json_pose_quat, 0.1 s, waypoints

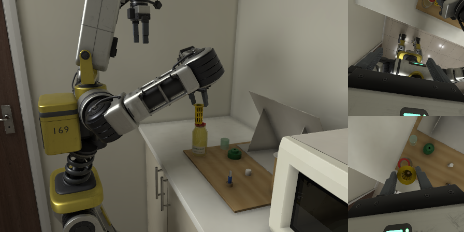R 457 -16 1164, 37 22 -90, 51 -86 0, 47. L 256 113 1405, 0 0 -100, 0 -100 0, 110. Base. Camera -68 -926 1428, 39 87 -30, 91 -41 1
{"right": {"position": [0.457, -0.016, 1.164], "rotation": [0.057, -0.941, -0.259, -0.212], "gripper": 0.047}, "left": {"position": [0.256, 0.113, 1.405], "rotation": [0.001, 1.000, 0.001, 0.001], "gripper": 0.110}, "base": [0.000, 0.000, 0.000]}

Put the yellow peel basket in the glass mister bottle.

{"right": {"position": [0.465, -0.004, 1.167], "rotation": [0.061, -0.938, -0.265, -0.216], "gripper": 0.043}, "left": {"position": [0.256, 0.112, 1.405]}, "base": [-0.001, 0.000, 0.000]}
